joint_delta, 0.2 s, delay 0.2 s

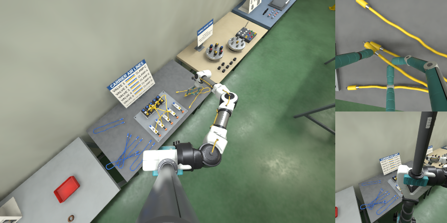R joints 82 37 -106 62 110 -66 95, 663 -290 46, -6 25 -97, 23 -94 -26, 29, tips 0 -47 200, 8 3 200, -7 3 199. Torso joints 505. Base. Head -2 69. Camera 34 -11 1144, 36 -1 -93, -4 -100 0

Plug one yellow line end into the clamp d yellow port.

R503514495530495457326486t500500499i494500498m505499499 B500500500
